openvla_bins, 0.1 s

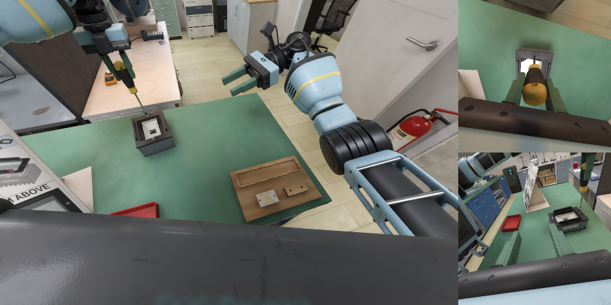R 4 -190 432, -88 47 -2, -41 -75 52, 50. L -332 -248 486, 0 59 81, 95 -25 19, 33. Base. Head 4 55. Camera 490, 0 -58 -82

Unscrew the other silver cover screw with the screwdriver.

128 128 128 128 128 128 116 129 127 128 128 101 91 1 128 128 128 128 128
